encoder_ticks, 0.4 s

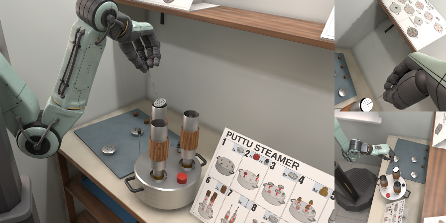R joints 103 19 139 43 -109 -36, 130 -468 451, 7 -39 -92, 77 -57 29, 2, tips 20 46 148, 27 67 149, 5 66 149, -16 63 145. Torso joints 827. Base. Camera -641 -213 752, 80 -35 -49, -38 -92 3
3215,2263,3632,2535,810,1641,2,20,46,148,27,67,149,5,66,149,-16,63,145,827,0,0,2048

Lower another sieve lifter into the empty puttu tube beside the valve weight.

3197,2264,3572,2508,808,1629,0,21,54,145,27,62,147,6,62,147,-16,63,145,827,0,0,2048
